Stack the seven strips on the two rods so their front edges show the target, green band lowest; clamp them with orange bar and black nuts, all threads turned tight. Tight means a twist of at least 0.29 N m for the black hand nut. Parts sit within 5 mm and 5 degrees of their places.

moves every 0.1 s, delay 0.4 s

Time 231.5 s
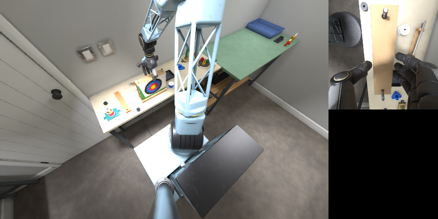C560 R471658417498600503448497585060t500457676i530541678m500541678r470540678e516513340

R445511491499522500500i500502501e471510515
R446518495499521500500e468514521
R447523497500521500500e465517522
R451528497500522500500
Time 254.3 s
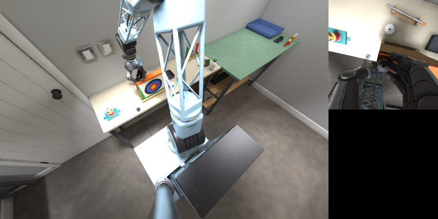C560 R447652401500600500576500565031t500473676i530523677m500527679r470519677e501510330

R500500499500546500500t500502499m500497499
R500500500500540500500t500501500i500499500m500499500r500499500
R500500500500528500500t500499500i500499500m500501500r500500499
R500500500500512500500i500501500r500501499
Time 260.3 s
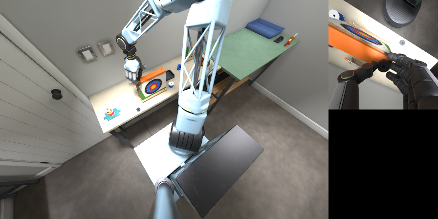C560 R447653401500600500443500418031t500473675i530518676m500527678r470520676e526517349

R500500499500550500500t500509498m500490498r500499500
R499500499500549500500t500507498i500501500m500492498r500501500e488497491
R499500499500549500500t500505499
R499500500500550500500t500504499i500502500m500493498
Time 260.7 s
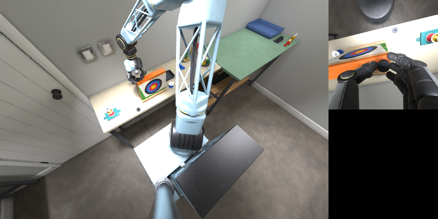C560 R447653401500600500403500476031t500473675i530518677m500527678r470520677e518514343

R499500499500550500500i500502501r500502501
R499500499499549500500t500503500
R500500500499549500500t500504499
R500500500500549500500
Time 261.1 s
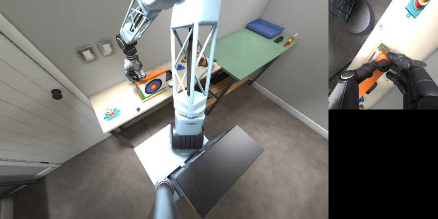C560 R447653401500600500410500543031t500473675i530518677m500527678r470520677e513512339

R500500500500549500500t500503499m500494499
R500500500500549500500i500501500r500501500e492499494
R500500500500549500500t500502499
R500500500500548500500m500495499
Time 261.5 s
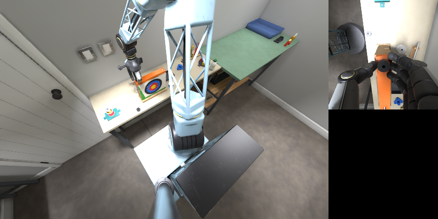C560 R447653401500600500458500591031t500473676i530520677m500527678r470522677e508511335

R500500500500548500500m500494498
R500500500500547500500t500504499m500493498
R500500500500547500500t500505499i500499500r500499500
R500500500500547500500t500507498i500498499m500493498
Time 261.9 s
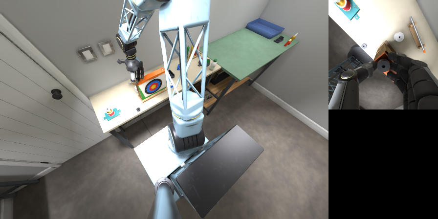C560 R447653401500600500524500597032t500472676i530520678m500527679r470522678e504510332

R500500500500547500500m500492498r500498499
R500500500500547500500e494500497
R500500500500545500500t500504499m500495499r500499500
R501500500500540500500t500501500i500500501m500498500r500501501
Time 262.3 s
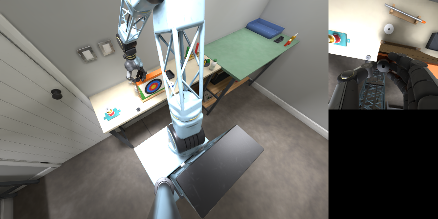C560 R447653401500600500579500562031t500472676i530521678m500527678r470523678e500510330

R500500500500531500500t500499500i500501501m500501500
Ri500502500r500502500
R500500500500500500500t500499500i500502500m500501500r500502500
R501499500500485500500t500499500i500502500m500501500r500502500
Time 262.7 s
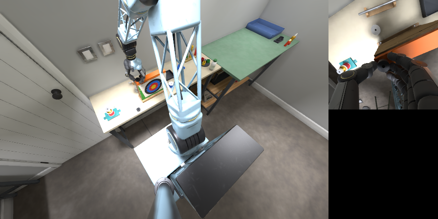C560 R447653401500600500600500502031t500472676i530519677m500527678r470521677e497510328

R501499500500474500500t500496500i500504500m500504500r500504500
R500500500500463499500t500492499i500510500m500506499r500508500
R500500500500456499500t500492500i500510501r500508501
R500500499500452500500t500496500i500508501m500502500
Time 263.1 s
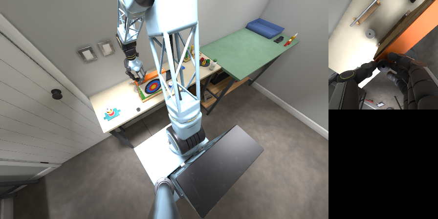C560 R447653401500600500597500476034t500471676i530521677m500528679r470523677e496510327

R500500499500451500500t500500501r500503500
R500500499500451500500t500501500i500502500m500499500
R500500500500451500500e511501508
R500500500500451500500r500501500
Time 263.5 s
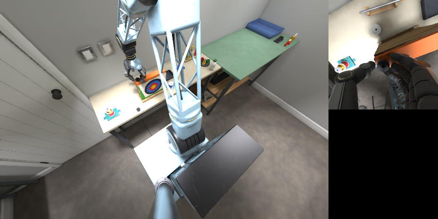C560 R447653401501600500597499522044t500465676i530528677m500533678r470529678e498510328

R501500500500452500500
R500500500499452500500
R500500500499451500500
R501500500500451500500
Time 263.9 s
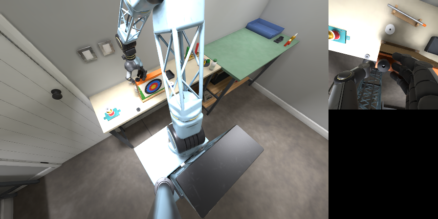C560 R447653401501600500562499579045t500465676i530532678m500533678r470532678e501510330

R501500500500452500500
R500500500500452500500e513502509
R500500501500451500500
R501500501500451500500
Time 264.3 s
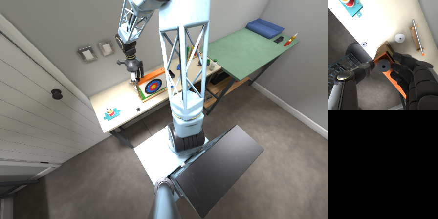C560 R447653401501600500499500600045t500465676i530532678m500533678r470532678e505510333

R501500500500452500500
R500500500500451500500
R500500500500450500500
R501500500500450500500e516505512
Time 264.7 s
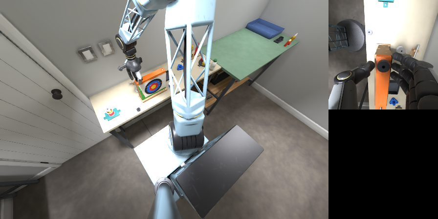C560 R447653401501600500436500577045t500465676i530532678m500533678r470533678e510511336

R500500500500450500500
R500500500500449500500
R500500501500449500500
R500500500500449500500
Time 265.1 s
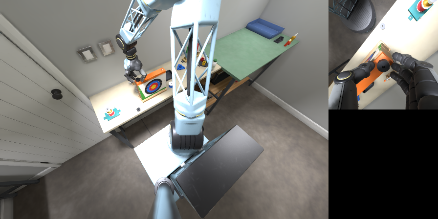C560 R447653401500600500402500519045t500465676i530532678m500533678r470533678e514512340

R500500500500449500500
R500500500500448500500e522511518
R500500500500448500500
R500500500500447500500
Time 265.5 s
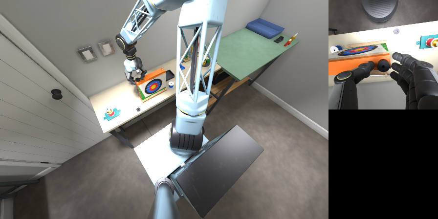C560 R447653401500600500413500451045t500465676i530532678m500533678r470533678e521515345

R500500500500447500500
R500501500500447500500
R500501500500448500500t500501500i500499500m500499500r500499500
R500500500500455500500t500504500i500496500m500496500r500496500e522520521
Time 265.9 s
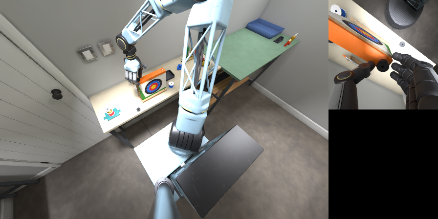C560 R447653401500600500467500406045t500465676i530532678m500533678r470533678e529519352

R499500499500464500500t500505500i500495500m500495500r500495500
R499500500500479500500i500495500
R500500500500491500500t500505500i500495500m500495500r500495500
R500500500t500505500i500496500m500496500r500496500
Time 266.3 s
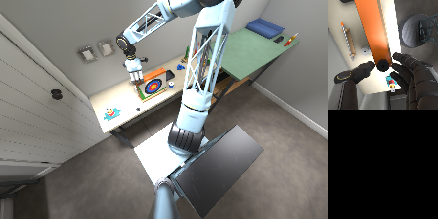C560 R447653401500600500539500408045t500465676i530532678m500533678r470533678e537525360

Rt500502500i500499500m500499500r500499500
Rt500510497i500496499m500495499r500496499
R500500500500505500500t500519493i500492497m500491497r500492497
R500500499500515500500t500520493i500491497m500489497r500491497
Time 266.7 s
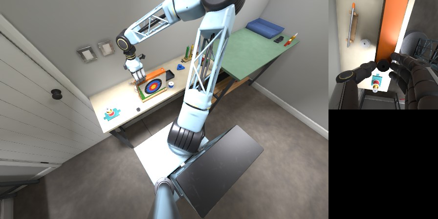C560 R447653401500600500568500427035t500469676i530527678m500528678r470528678e542530364

R500500499500528500500i500492498m500488497r500492498
R501500498500541500500t500515495i500497500m500488497r500497500
R501499498500550500500t500512497i500500501m500490498r500500501
R501499498500554500500t500509497i500503501m500492498r500503501
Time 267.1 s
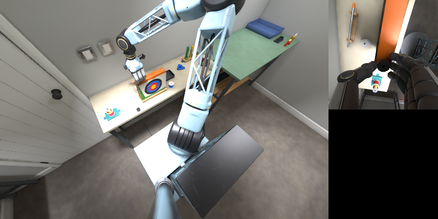C560 R447653401500600500567500426030t500473675i530522677m500527678r470523677e542530364

R501500498500554500500t500506498i500504501m500494498r500504501
R501500498500554500500t500503499i500505501m500495499r500505501
R500500498500554500500t500502499i500504501r500505501e479487481
R500500499500554500500t500503499m500494499r500503501
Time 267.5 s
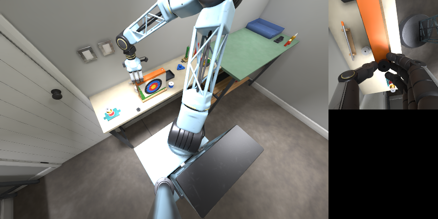C560 R447653402500600500523500403029t500474675i530516676m500527678r470516676e535524358

R500500499500553500500t500507498i500500501r500500501
R500500499500553500500t500511497i500498500m500492498r500497500
R500500499500552500500i500497499r500497499
R500500499500551500500r500497499
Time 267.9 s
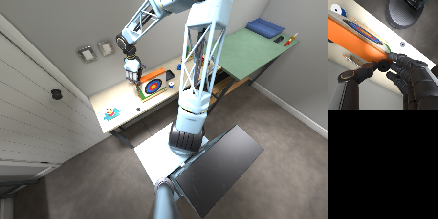C560 R447653402500600500451500413031t500473676i530521677m500527678r470521677e526518350

R500500499500550500500t500508498i500499500m500493499r500499500e487495490
R499500499500550500500t500505499i500501501m500494499r500501501
R499500499500549500500t500504499i500502501r500502501
R499500499500549500500t500503499r500502500
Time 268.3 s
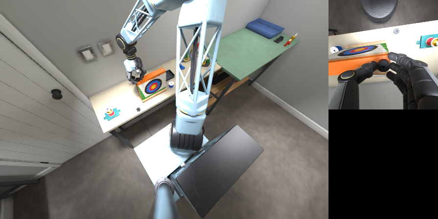C560 R447653401500600500405500468030t500473675i530520677m500527678r470520677e518514343

R499500499500549500500t500502499i500502500m500495498r500503500
R500500500500549500500t500501500m500496499
R500500500500549500500
R500500500500549500500t500504499m500494499r500499500
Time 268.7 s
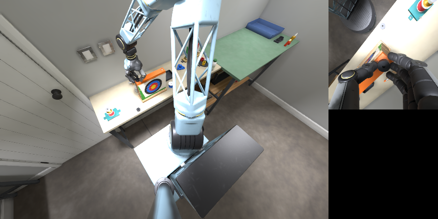C560 R447653401500600500407500536031t500473676i530520677m500527679r470520677e513512339

R500500500500549500500t500507498i500499500m500493498
R500500500500549500500e493499495
R500500500500549500500m500493498r500499500
R500500500500549500500t500505499
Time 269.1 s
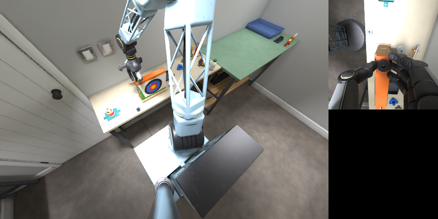C560 R447653401500600500450500587032t500472676i530522677m500527678r470523677e508511335

R500500500500548500500m500494499
R500500500500547500500t500504499
R500500500500547500500t500503499i500501500m500495499r500501500
R500500500500547500500
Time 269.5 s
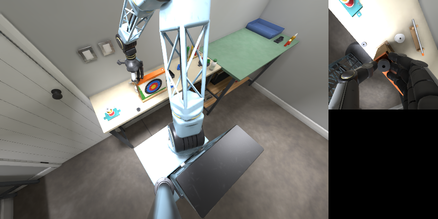C560 R447653401501600500516500599031t500473676i530521677m500527678r470522677e504510333

R500500500500547500500t500502499
R501500500500547500500i500501500r500501500
R501500500500547500500t500503499
R500500500500543500500t500502499m500498499
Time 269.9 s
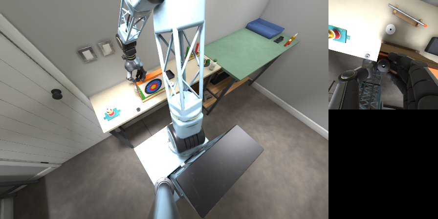C560 R447653401500600500573500568031t500473676i530521677m500527679r470521677e500510330

R500500500500536500500t500501500m500501500e496500498
R500500500500523500500t500499500
R501499500500508500500i500501500m500501500r500501500
R501499500500492500500t500499500m500501500r500502500
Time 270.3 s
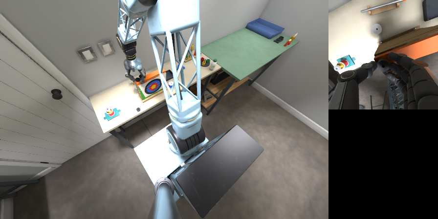C560 R447653401500600500600500509031t500472676i530522677m500527678r470522677e497510328

R500499500500480500500t500498500i500502500m500502500
R500500500500468500500t500495500i500506500m500505500r500506500
R500500499500459500500t500493500i500509501m500505500r500508501
R500500500500453500500t500495500m500503500
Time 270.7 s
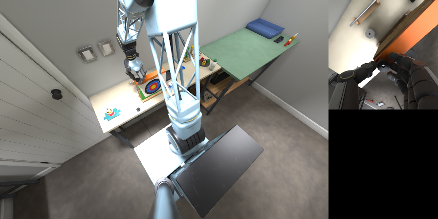C560 R447653401500600500597500475034t500471676i530522677m500528678r470523677e495510327

R500500500500451500500t500498500
R500500500500451500500i500503500r500502500
R500500499500452500500
R500500500500452500500r500501500e512501507
